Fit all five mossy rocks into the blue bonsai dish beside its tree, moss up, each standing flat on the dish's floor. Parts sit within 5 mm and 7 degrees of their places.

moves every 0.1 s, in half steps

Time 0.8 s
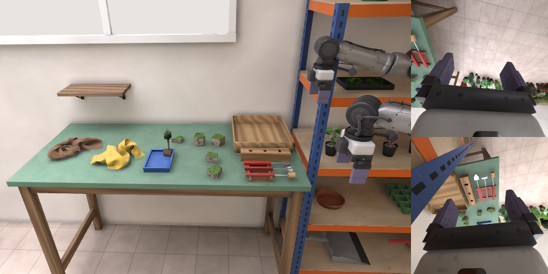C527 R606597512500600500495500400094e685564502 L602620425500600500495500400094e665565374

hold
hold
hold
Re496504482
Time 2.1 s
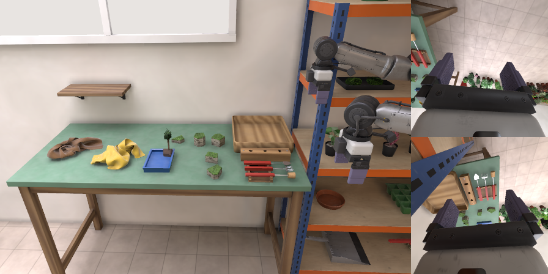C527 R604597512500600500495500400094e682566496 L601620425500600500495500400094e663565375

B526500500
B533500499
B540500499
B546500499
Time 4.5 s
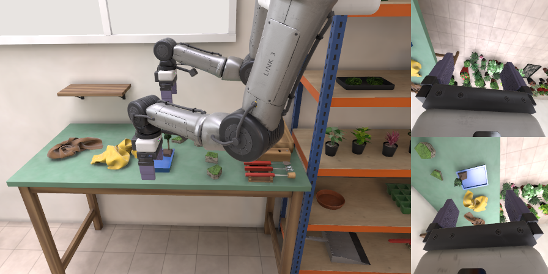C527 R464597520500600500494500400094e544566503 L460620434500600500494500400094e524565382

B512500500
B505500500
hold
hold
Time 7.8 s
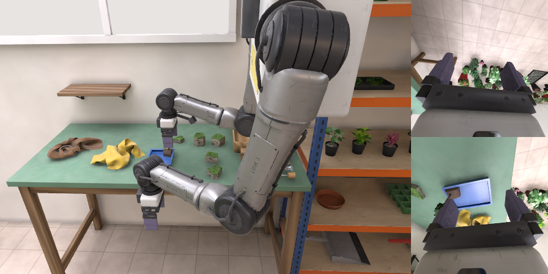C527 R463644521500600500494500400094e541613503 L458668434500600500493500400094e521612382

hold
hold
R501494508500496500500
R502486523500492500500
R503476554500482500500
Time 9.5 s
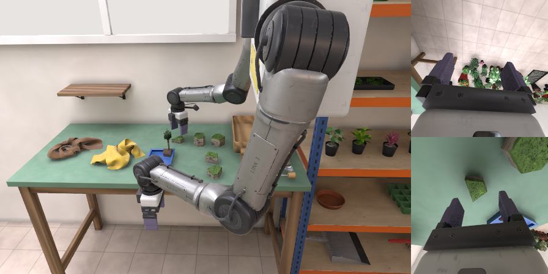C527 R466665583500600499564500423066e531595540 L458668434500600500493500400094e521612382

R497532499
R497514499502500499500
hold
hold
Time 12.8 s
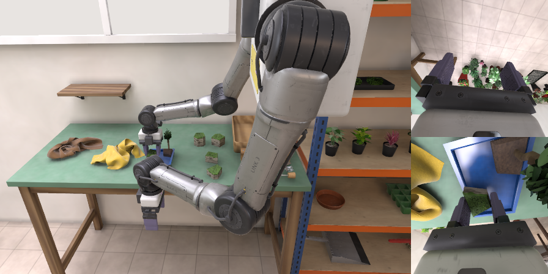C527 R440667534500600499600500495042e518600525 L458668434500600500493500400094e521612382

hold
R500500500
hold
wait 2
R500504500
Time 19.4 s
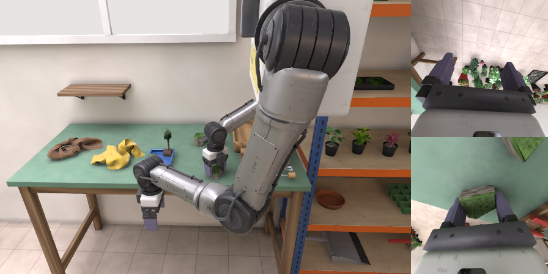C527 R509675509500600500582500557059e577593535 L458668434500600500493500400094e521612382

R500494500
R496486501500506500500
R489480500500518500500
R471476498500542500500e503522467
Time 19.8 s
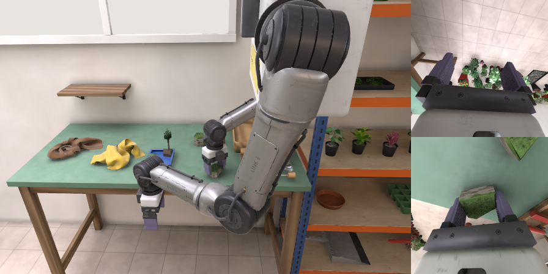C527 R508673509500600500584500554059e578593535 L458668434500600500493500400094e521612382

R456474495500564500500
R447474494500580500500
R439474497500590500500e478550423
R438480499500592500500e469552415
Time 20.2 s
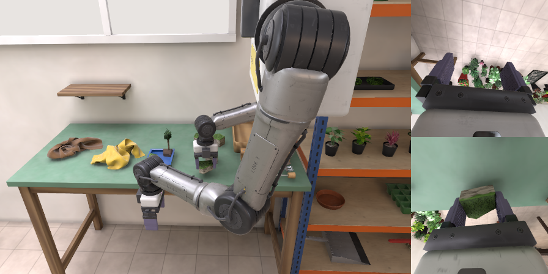C527 R497667508500600500600500498059e575601522 L458668434500600500494500400094e521612382

R441486500500592500500e460548414
R441492502502594499500
R442496504502594499500
R441498507500592500500
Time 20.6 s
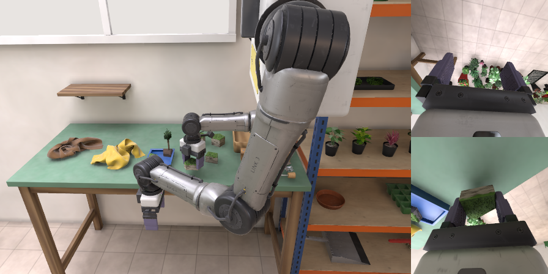C527 R485665508500600500575500434059e566611504 L458668434500600500493500400094e521612382

R441500509500592500500
R442500510500592500500
R443498512503592501500e425512427
R442498515503594501500
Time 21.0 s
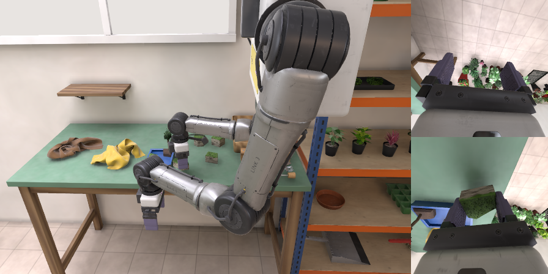C527 R472665510500600500516500401059e551615488 L458668434500600500493500400094e521612382

R442500515500594500500
R445500518500592500500
R445498520502592499500
R444498522502592499500
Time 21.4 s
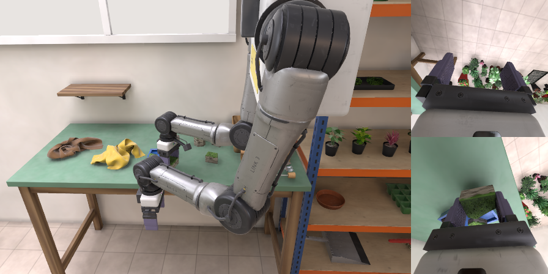C527 R460665513500600500448500414059e533614477 L458668434500600500493500400094e521612382

R443498525500592500500
R446498526501592502500
R448498527501592502500
R450498527500586500500
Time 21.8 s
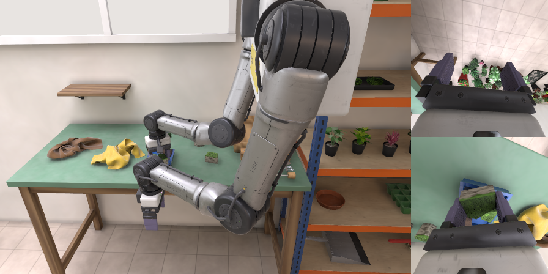C527 R448665519499600499406499467059e516610473 L458668434500600500493500400094e521612382

R456498525500574500500
R471498519502552499500
R486500509502528499500
R495500504500512500500
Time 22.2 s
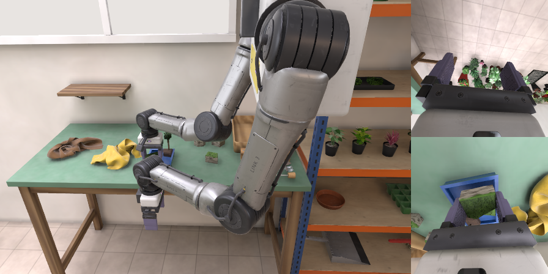C527 R442665522500600500400500507059e506606474 L458668434500600500493500400094e521612382

hold
hold
hold
hold
R501504502
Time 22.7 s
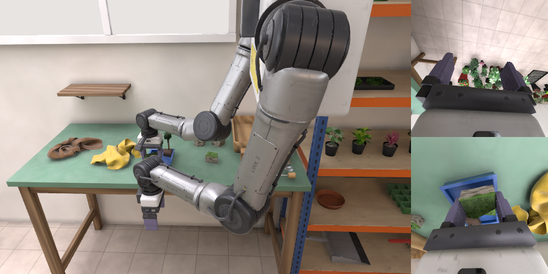C527 R441665522500600500400500508059e506606474 L458668434500600500493500400094e521612382

R499508503500498500500
R499512503
R498516501
R500520500
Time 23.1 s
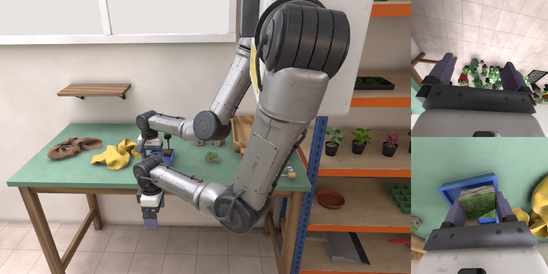C527 R441668523500600500400500507059e505606475 L458668434500600500493500400094e521612382

R500520500
R500516500
R500512500
R502510499
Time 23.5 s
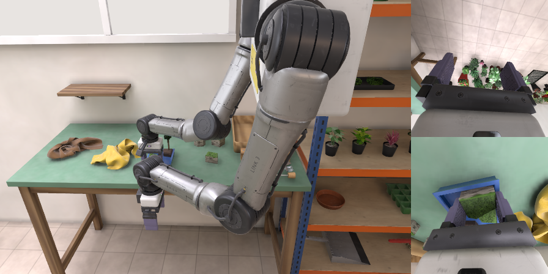C527 R441671523500600500400500507059e505606476 L458668434500600500493500400094e521612382

R500504500
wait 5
R500500500
hold
hold
hold
R500500500500500500510
R500500500500500500507
hold
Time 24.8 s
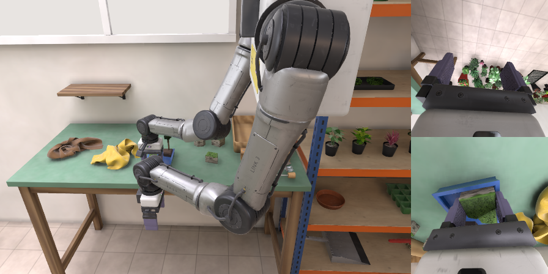C527 R441672523500600500400500507062e505606476 L458668434500600500493500400094e521612382

hold
hold
hold
hold
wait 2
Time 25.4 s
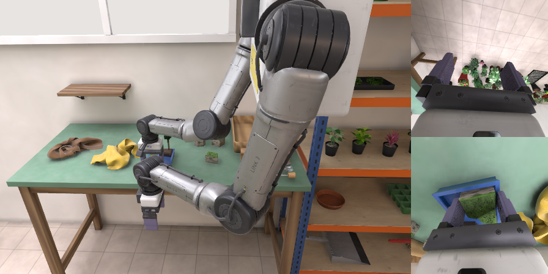C527 R441672523500600500400500507066e505606476 L458668434500600500493500400094e521612382

R500490500
R502476499
R509454501
R522438503500500500511
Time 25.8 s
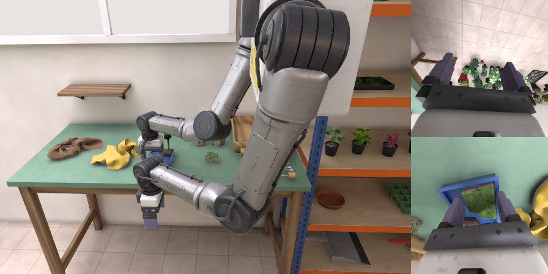C527 R442667523500600500400500507066e506606474 L458668434500600500493500400094e521612382

R552448509
R584472514
R611492517e590532495
R619498518e601530502
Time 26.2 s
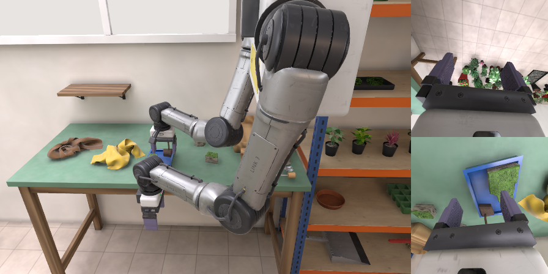C527 R458659526499600500400499507077e518610470 L458668434500600500493500400094e521612382

R623500521499502498500e593522494
R620502520
R619504518
R620506520
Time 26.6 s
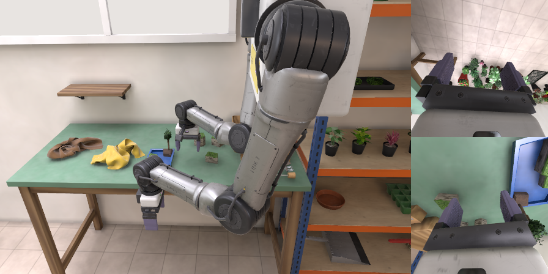C527 R483659530500600500400500508077e537614469 L458668434500600500494500400094e521612382

R611520519500502500500
R597534516
R567534510
R536526506
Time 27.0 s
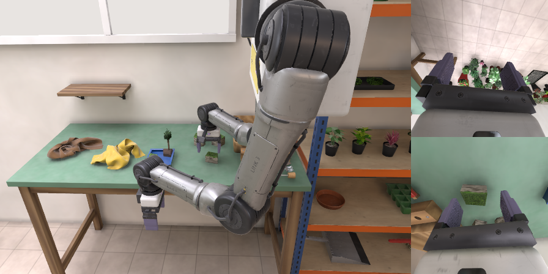C527 R504665534500600500400500509077e551614467 L458668434500600500493500400094e521612382

R511514502
hold
hold
R500500500
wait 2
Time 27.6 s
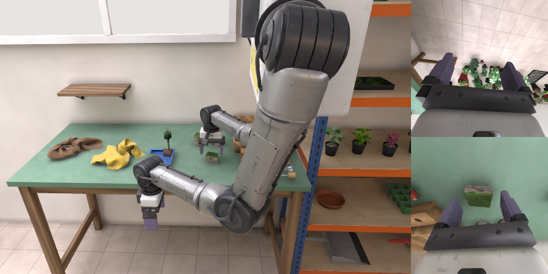C527 R505667534500600500400500509077e552614467 L458668434500600500493500400094e521612382

R500512500
R501524502
R501532502
R500534500502500499463
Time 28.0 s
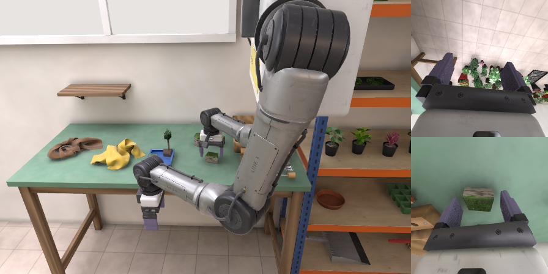C527 R505671535500600500400500509077e552614468 L458668434500600500493500400094e521612382

R500526500
R500514500
hold
R500502500
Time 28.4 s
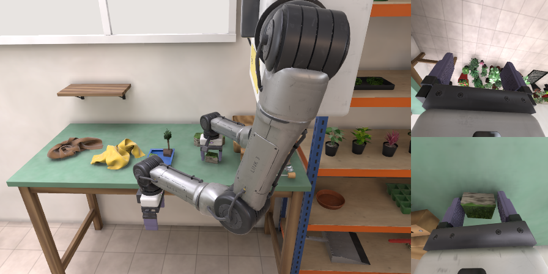C527 R505675534500600500400500509066e551614468 L458668434500600500493500400094e521612382

hold
hold
R500490500498498501500
R496476499500494500500
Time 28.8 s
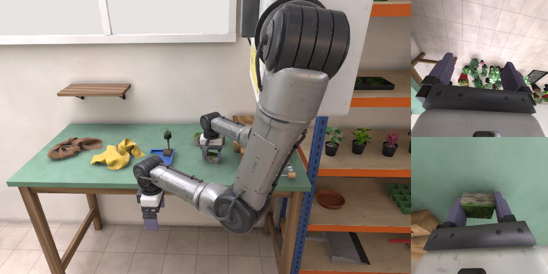C527 R505674534500600500400500508055e552614468 L458668434500600500493500400094e521612382

R482454496500480500500
R462440490500462500500
R440452488500438500500
R424476485500420500500
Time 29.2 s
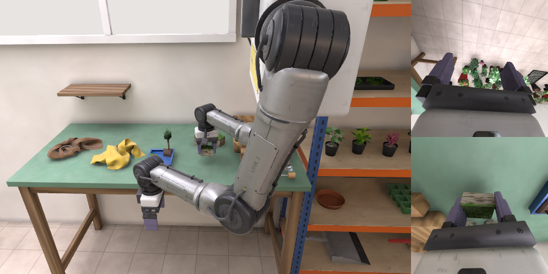C527 R498664533500600501402500480055e552614471 L458668434500600500493500400094e521612382

R415492484500412500500
R415498482500410500500
R415498482498410501500
R415498482498410501500
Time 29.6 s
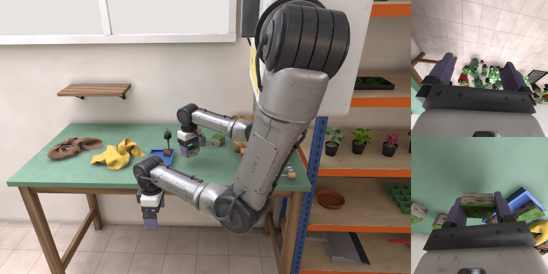C527 R480663528500600500435500424055e549615485 L458668434500600500493500400094e521612382

R415500482500410500500
R415500482500410500500
R419498483498416501500
R429498485499426503500
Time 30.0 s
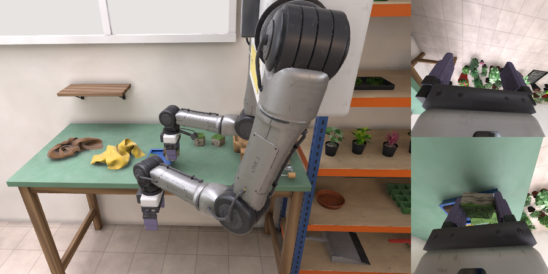C527 R464663525501600500488501401055e540614499 L458668434500600500493500400094e521612382

R452500490501450502500
R475500494500474500500
R490500497498490501500
hold
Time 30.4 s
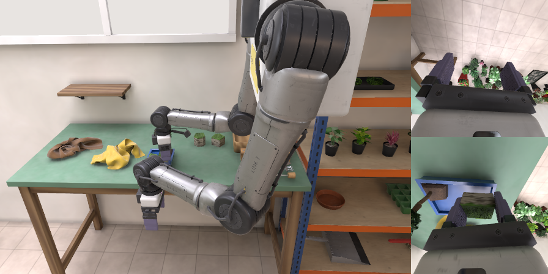C527 R456663522500600500520500402055e535612503 L458668434500600500493500400094e521612382

hold
hold
hold
R500502500
R499508498
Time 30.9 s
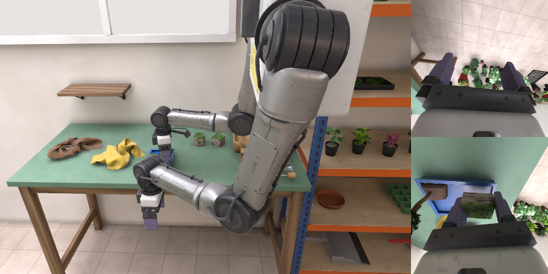C527 R455664522500600500521500402055e535612503 L458668434500600500493500400094e521612382

R499520498
R500528500
R500528500
R500522500
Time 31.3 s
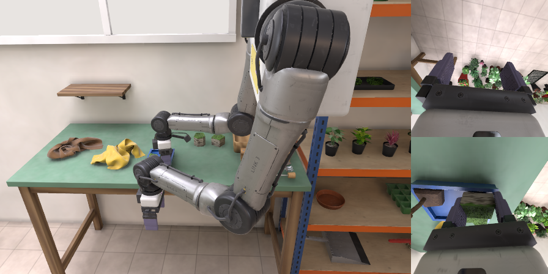C527 R455669522500600500521500402055e534612503 L458668434500600500493500400094e521612382

R500516500
R500512500
R500508500
R500504500
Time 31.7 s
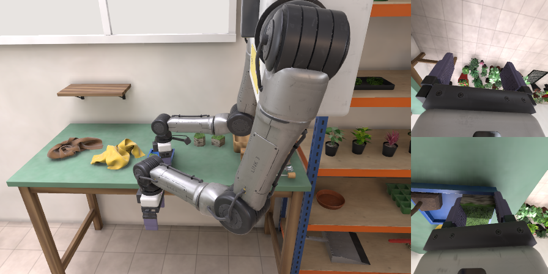C527 R455672522500600500521500402055e534612503 L458668434500600500493500400094e521612382

R500502500
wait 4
R500502500502500499510
R500502500502500499507
hold
hold
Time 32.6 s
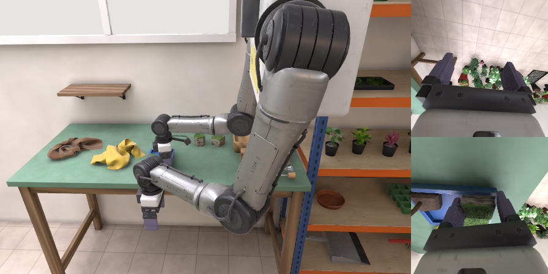C527 R455672522500600501521501402062e534612503 L458668434500600500493500400094e521612382

hold
hold
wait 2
R500488500
R503474501500502500500
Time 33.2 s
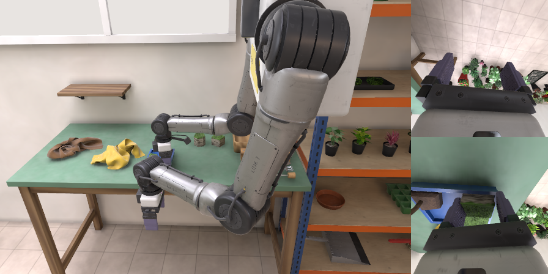C527 R455670522500600501520501402062e534612503 L458668434500600500493500400094e521612382

R505452502500508500500
R513440506500518500517
R529452511500540500500
R547476517498562501500
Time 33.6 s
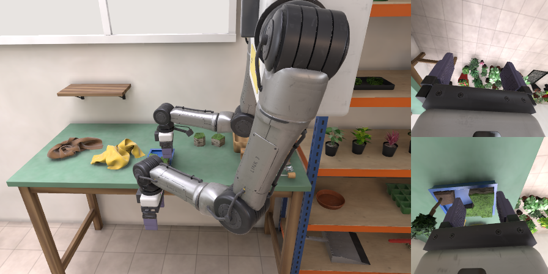C527 R460660524500600501499501400064e537613502 L458668434500600500493500400094e521612382

R559494523498578501500e528510449
R562500529500586500500
R558500532499590498500
R553500536499590498500
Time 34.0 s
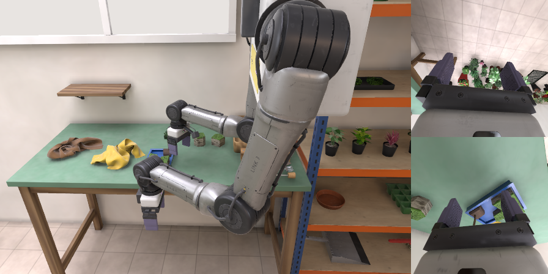C527 R472659531500600499439500421079e543615491 L458668434500600500494500400094e521612382

R550500539502590499500
R547500540502590499500
R543500542500590500500
R538500546500588500500
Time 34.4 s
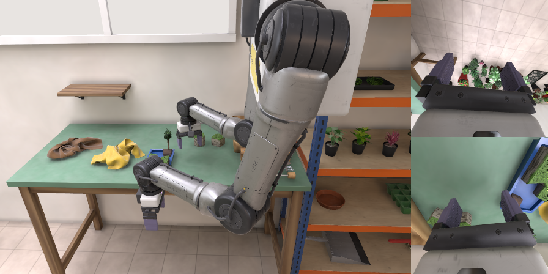C527 R482659540500600500403499476079e541615483 L458668434500600500493500400094e521612382

R533500550502588499500
R529500551501590497500
R526500554499590498500
R522500556500588500500
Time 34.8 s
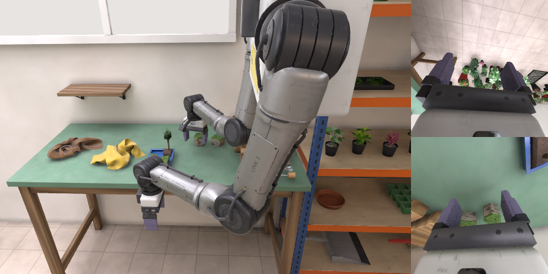C527 R488660551500600499409500541079e532614481 L458668434500600500493500400094e521612382

R519500559502588499500
R516500562502590499500
R511498566500590500500
R508498567500588500500
